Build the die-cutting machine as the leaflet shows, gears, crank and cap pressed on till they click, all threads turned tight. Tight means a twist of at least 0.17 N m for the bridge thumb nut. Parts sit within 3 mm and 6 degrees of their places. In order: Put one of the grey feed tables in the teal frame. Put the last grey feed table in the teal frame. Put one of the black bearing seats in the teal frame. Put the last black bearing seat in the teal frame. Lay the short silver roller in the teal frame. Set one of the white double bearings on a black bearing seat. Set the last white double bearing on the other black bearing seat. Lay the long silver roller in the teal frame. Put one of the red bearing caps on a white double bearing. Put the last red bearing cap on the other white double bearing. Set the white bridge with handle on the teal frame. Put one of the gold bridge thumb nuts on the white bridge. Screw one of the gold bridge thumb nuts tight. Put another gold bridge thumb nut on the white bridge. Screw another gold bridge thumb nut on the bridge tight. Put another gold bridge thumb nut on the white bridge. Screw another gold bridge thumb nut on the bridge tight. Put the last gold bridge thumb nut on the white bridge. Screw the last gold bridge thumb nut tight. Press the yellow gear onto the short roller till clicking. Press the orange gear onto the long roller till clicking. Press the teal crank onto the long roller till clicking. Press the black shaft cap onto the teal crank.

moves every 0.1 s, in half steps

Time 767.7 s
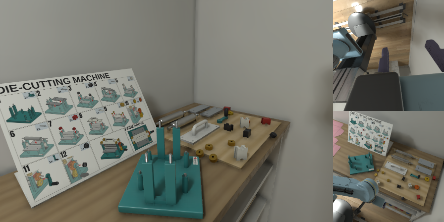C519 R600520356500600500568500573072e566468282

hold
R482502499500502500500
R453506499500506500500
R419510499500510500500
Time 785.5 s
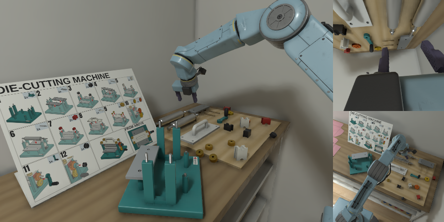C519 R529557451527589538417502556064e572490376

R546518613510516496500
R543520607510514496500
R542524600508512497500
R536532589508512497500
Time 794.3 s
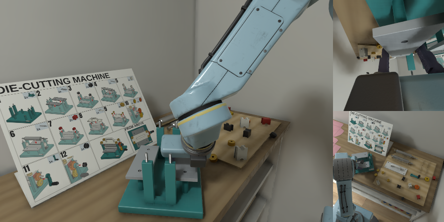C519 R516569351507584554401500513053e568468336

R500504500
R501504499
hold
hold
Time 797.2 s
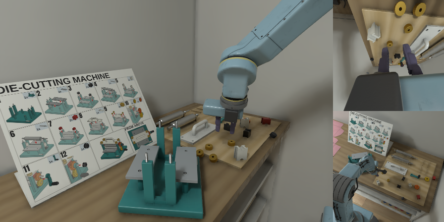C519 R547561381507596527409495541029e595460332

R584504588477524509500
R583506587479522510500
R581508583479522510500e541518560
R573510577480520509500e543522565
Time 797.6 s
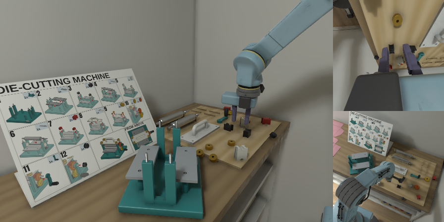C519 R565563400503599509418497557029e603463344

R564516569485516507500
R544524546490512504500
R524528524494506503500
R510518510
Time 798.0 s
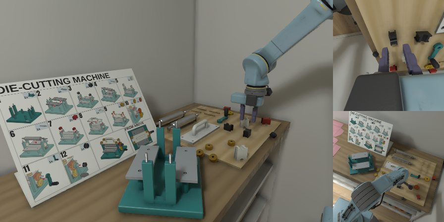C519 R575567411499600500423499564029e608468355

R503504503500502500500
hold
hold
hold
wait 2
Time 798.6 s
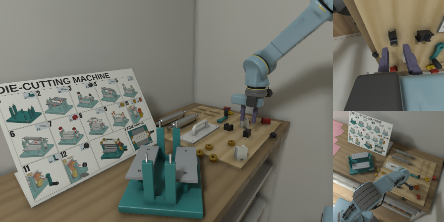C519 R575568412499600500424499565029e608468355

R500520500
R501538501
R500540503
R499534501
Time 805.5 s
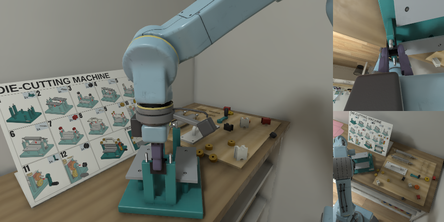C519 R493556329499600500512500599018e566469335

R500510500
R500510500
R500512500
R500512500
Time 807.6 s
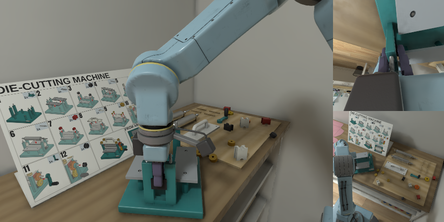C519 R493565329499600500512500599018e562471337

R500500500500500500507
hold
hold
hold
hold
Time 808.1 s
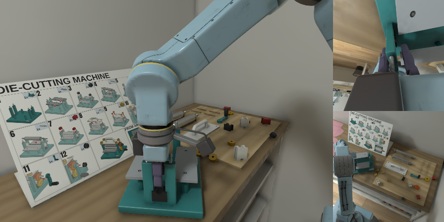C519 R493565329499600500512500599026e562471337

R500484497
R500464497
R500446497
R500434500
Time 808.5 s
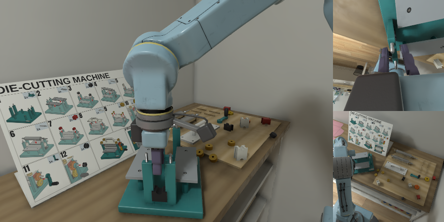C519 R493556329499600500512500599026e565469335

R507428510501504499500
R516430524501506499500
R531450548500510500500
R547472572500516500500
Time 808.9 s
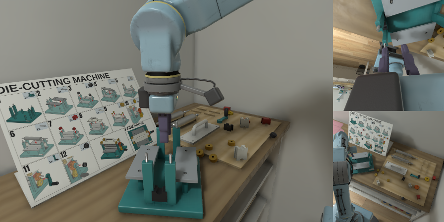C519 R498543336499600500518500598026e574465332

R560494590500520500500
R564512597500522500504
R566520598500522500500e536496518
R566522598500522500500
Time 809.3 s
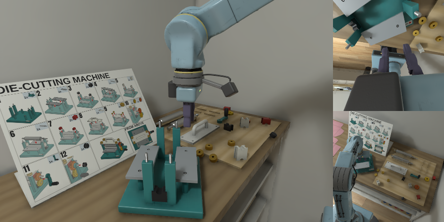C519 R512546358499600500534500594030e583463333

R567524600500522500500
R567524597500522500500
R566524598500522500500
R566524598500522500500
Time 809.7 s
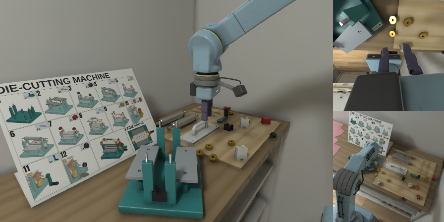C519 R527551380499600500550501587030e588463339

R564524597501522499500
R564524597501522499500
R566524598500522500500
R566524598500522500500
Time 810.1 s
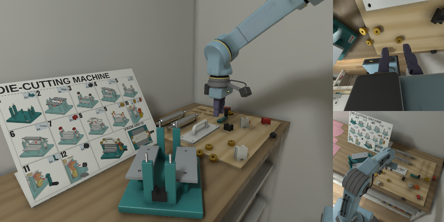C519 R541556402499600500564501577030e590466348

R566524596500522500500
R562526591500520500500
R556528583500518500500
R549532573501516499500e515528554
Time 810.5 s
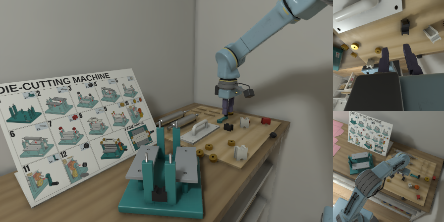C519 R554562421499600500574501567030e593471360

R533534549501512499500
R517534528
R506520511
hold
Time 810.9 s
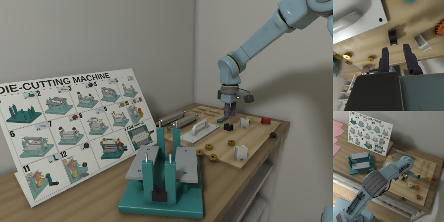C519 R558568427500600500577500564030e594475367

hold
R499500499
hold
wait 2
R500518500500502500500
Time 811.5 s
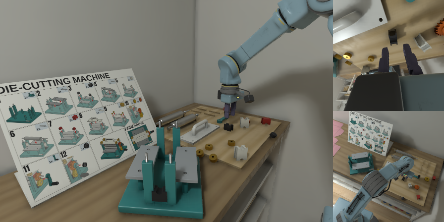C519 R558568427500600500577500564030e594475367

R499536499
R499542499
R500534500
R501528501
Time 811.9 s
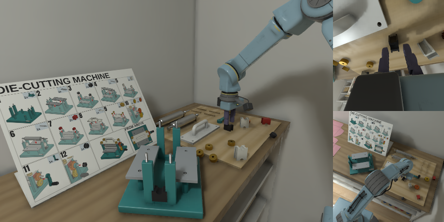C519 R558576427500600500578500563030e593478370

R503520503
hold
hold
R500500500501500501485
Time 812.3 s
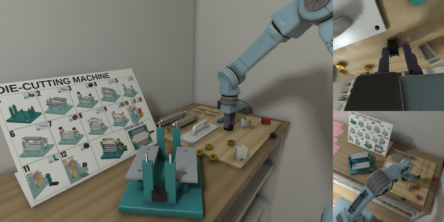C519 R558578427500600500577500563030e593479371

hold
hold
hold
hold
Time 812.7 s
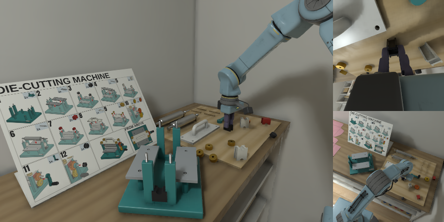C519 R558579427499600501577500563019e593479371

R500500500500500500494
hold
hold
R494478494
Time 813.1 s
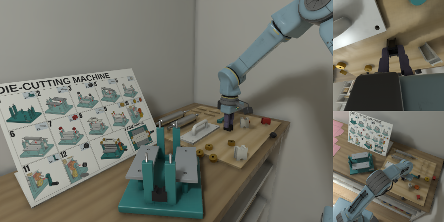C519 R558579427499600501577500563019e593479371

R484454485500496500500
R462440465501486499500
R439438445499476499500
R424438431499472499500
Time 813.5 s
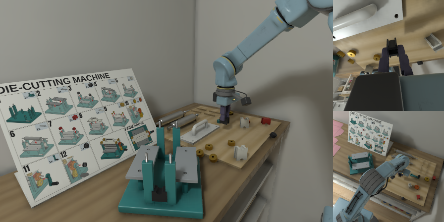C519 R550567420500600500571500571019e591473363

R419440426500470500500
R417444424500470500500
R416444423499470501500
R416446423499468501500
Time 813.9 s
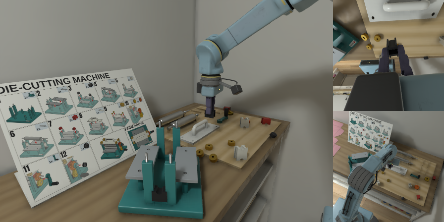C519 R532554403499600500553500585019e587468352

R416446423500468500500
R416446423500470500500
R416446423499470501500
R419456426499470501500e473504490
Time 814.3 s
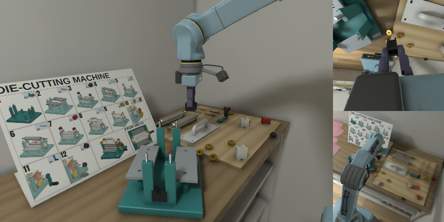C519 R513542385499600500531500595019e581467346

R424470428500472500500e470508496
R439498443500478500500
R454526458500484500500
R474546478499490501500
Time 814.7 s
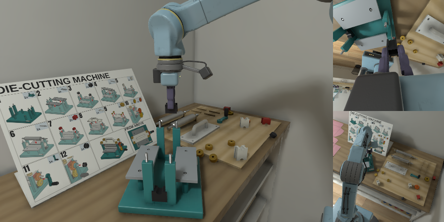C519 R500541372499600500514500599019e575469346

R491548492
R500530500
hold
hold
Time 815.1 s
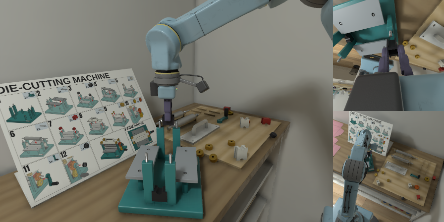C519 R499547371499600500512501599019e573471347

hold
R500500500
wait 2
R500502500
R500508500
R497510500
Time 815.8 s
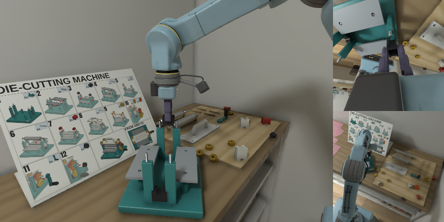C519 R499548371499600500512500599019e573471347

R497510500
R499510501
R500508500
R500506500
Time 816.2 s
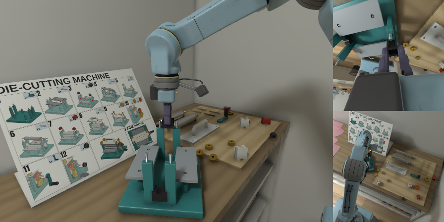C519 R498550371499600500512501599019e572471348

R500506500
R500508500
R500508500
R500510500
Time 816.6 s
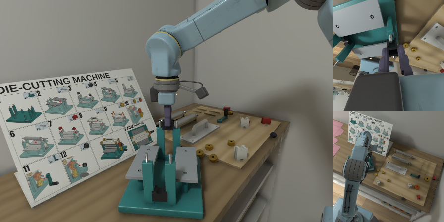C519 R498552371499600500512501599019e572472349

R500510500
R500510500
R500510500
R500510500
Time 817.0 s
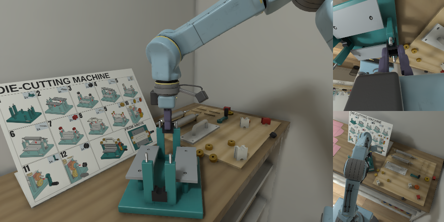C519 R498554371499600500512501599019e571472349

R500510500
R500510500
R500510500
R500512500
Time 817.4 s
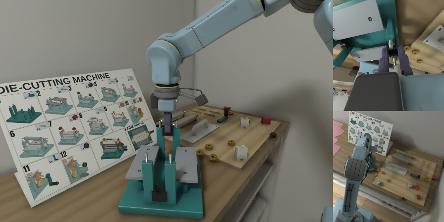C519 R498556371499600500512500599019e570473350

R500512500
R500512500
R500510500
R500510500
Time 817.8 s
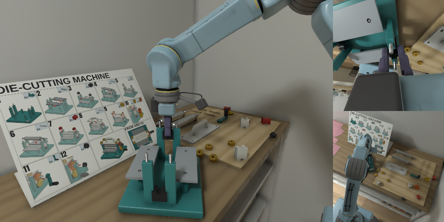C519 R498558371499600500512500599019e570473350

R500510500
R500512500
R500512500
R500510500
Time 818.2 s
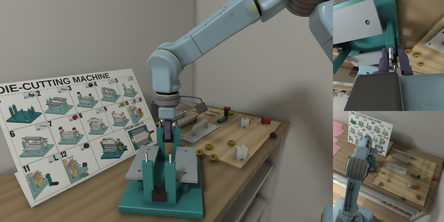C519 R498561371499600500512500599019e569474351

R500510500
R500510500
R500510500
R500508500
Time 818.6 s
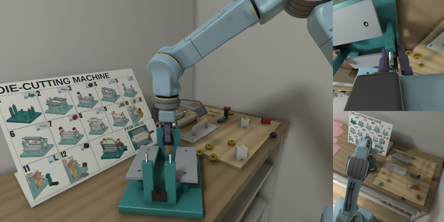C519 R498563371499600500512500599019e568474352

R500506500
R500506500
R500506500
hold
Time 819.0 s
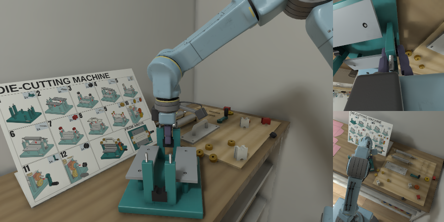C519 R498565371499600500512500599019e568475352

hold
hold
R500500500500500500510
R500500500500500500507
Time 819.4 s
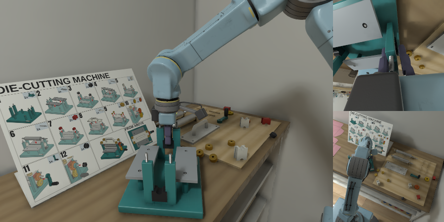C519 R498565371499600500512500599025e568475352

hold
hold
hold
hold
R500482497
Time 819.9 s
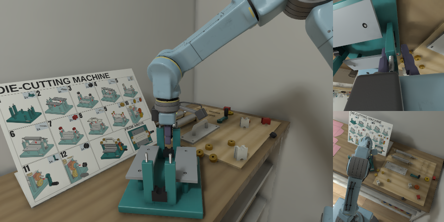C519 R498565371499600500512501599026e568475352

R499462496
R500442497
R500432503
R504432516500494500500
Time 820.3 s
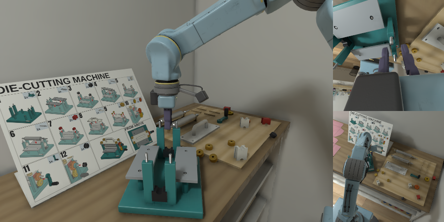C519 R498551371498600500512500599026e571472348

R512442534500486497500
R522466566500472497500
R529492593501460496516
R533516611501456496500e509528562
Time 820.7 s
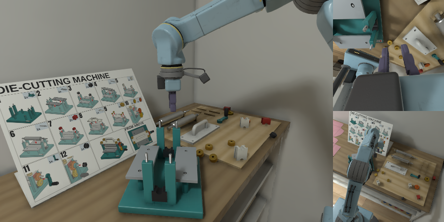C519 R503546388501600501488499599028e574473353

R535528616501452496500e508536569
R538536618503452494500e506540568
R535538616503452494500
R533538614501452496500
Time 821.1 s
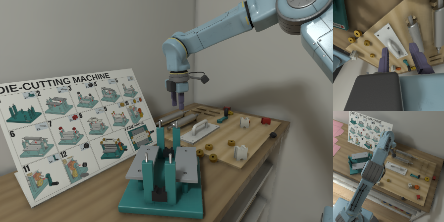C519 R511553414504600503453500588042e575481368

R532538610503454497500
R532540599503460497500
R528542589503464497500
R517542562503474497500
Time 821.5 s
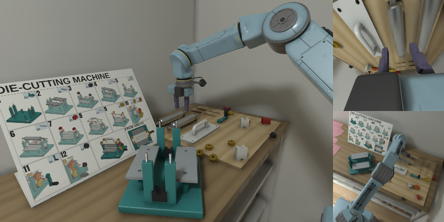C519 R517563435506600505429500571042e576492380

R510538532501486499500
R504522513
hold
hold
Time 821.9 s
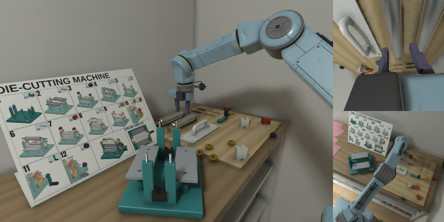C519 R518566437506600506427500568042e576496383

hold
hold
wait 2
R500518500
R501536501
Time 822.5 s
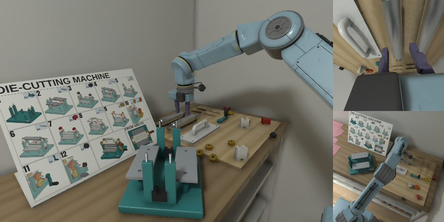C519 R518569437506600506427500568042e575496383

R503542503
R503536503
R500526503
R499518504
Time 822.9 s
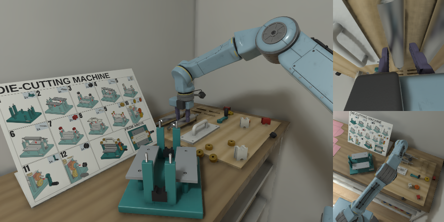C519 R518576438506600506427500568042e575499386

R499510501
R500504500
hold
R500500500500500500481
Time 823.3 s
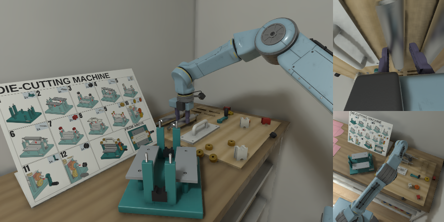C519 R518577438506600506427500568042e575500386

hold
hold
hold
hold
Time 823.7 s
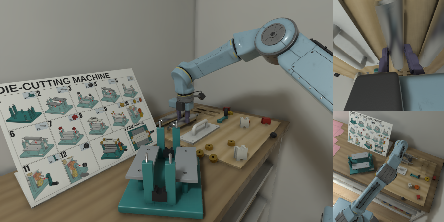C519 R518577438506600506427500568031e575500386

hold
hold
hold
R500478500
R500454497
